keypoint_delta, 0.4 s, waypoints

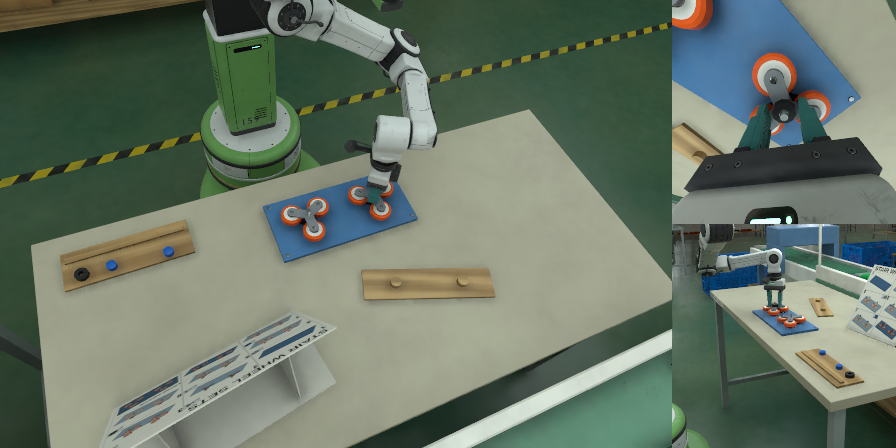R 186 982 710, 0 100 0, 26 0 96, 40. Base. Camera 1041, 7 85 52, 100 -8 0

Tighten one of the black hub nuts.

R500499500511500538489501461 B500500500
